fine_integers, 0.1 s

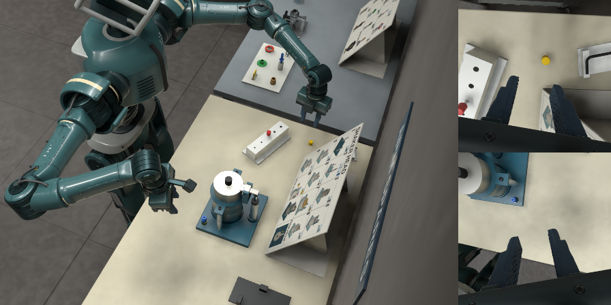R 360 -359 1170, 16 21 -96, 36 -92 -14, 34. L 587 232 985, 2 -2 -100, 98 -19 2, 40. Base. Camera 722 -956 2294, -21 57 -79, 92 38 3
36022,-35888,117032,-28963,-5235,-2899,3391,58746,23210,98535,24021,19851,1,3983,0,0,0

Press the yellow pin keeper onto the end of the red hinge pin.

36066,-35886,117044,-28965,-5316,-2814,3391,61023,22127,96846,24217,19871,199,3983,3,-1,0
